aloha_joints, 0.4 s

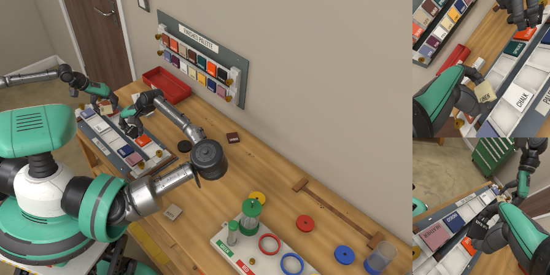R joints 130 52 -105 114 124 -56 -28, 449 -59 114, 0 0 -100, 12 99 0, 46, tips 15 17 124, 24 78 125, 6 78 125, -10 43 56, -22 42 51. L joints 136 52 -119 104 115 -47 -10, 550 129 88, -1 0 -100, -60 80 0, 46, tips 16 -17 124, 24 -77 125, 7 -78 125, -10 -43 56, -22 -42 51. Torso joints 160. Base. Camera -307 -627 1042, 64 23 -73, 33 -94 -1
[2.378, 0.915, -2.081, 1.821, 2.003, -0.814, -0.179, 0.48, 0.016, -0.017, 0.124, 0.024, -0.077, 0.125, 0.007, -0.078, 0.125, -0.010, -0.043, 0.056, -0.022, -0.042, 0.051, 2.273, 0.907, -1.826, 1.989, 2.161, -0.977, -0.491, 0.47, 0.015, 0.017, 0.124, 0.024, 0.078, 0.125, 0.006, 0.078, 0.125, -0.010, 0.043, 0.056, -0.022, 0.042, 0.051, 0.160, 0.000, 0.000, 0.000]

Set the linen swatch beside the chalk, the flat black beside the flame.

[2.526, 0.902, -2.153, 2.115, 1.639, -0.792, 0.523, 0.32, 0.017, -0.041, 0.119, 0.022, -0.065, 0.123, 0.006, -0.067, 0.122, -0.010, -0.042, 0.056, -0.021, -0.041, 0.051, 2.165, 0.894, -1.754, 1.886, 2.281, -1.140, -0.852, 0.32, 0.017, 0.040, 0.119, 0.023, 0.066, 0.123, 0.006, 0.068, 0.122, -0.010, 0.042, 0.056, -0.021, 0.041, 0.052, 0.160, 0.000, 0.000, 0.000]
